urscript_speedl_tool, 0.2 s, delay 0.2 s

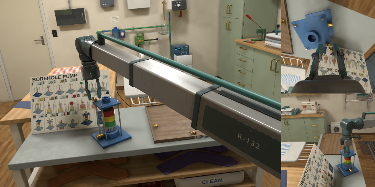R -238 367 1014, 0 100 0, -92 0 -40, 31. Camera 581, -3 35 94, 100 8 0

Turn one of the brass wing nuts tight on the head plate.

speedl(in_tool([0.000, 0.000, 0.000, 0.00, 0.00, 1.55]), a=5)
rq_move(234)
